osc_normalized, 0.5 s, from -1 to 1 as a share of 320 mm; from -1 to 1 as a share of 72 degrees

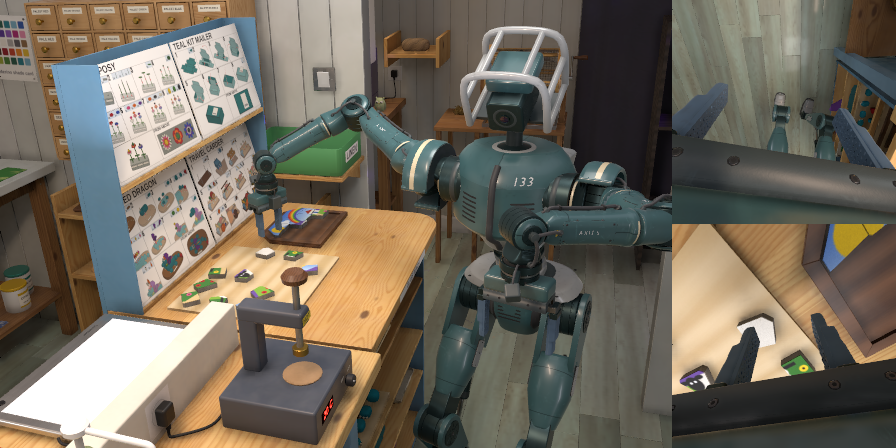R 137 -697 74, 1 -1 -100, -98 18 -1, 55. L 537 215 211, 0 0 -100, 0 -100 0, 110. Base. Camera 1554 583 886, -74 -54 -39, -57 82 -5

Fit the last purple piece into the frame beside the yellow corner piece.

[0.257, 0.147, 0.012, -0.008, 0.000, 0.615, 0.00, 0.000, 0.000, 0.000, 0.000, 0.000, 0.000, -1.00, 0.000, 0.000, 0.000]
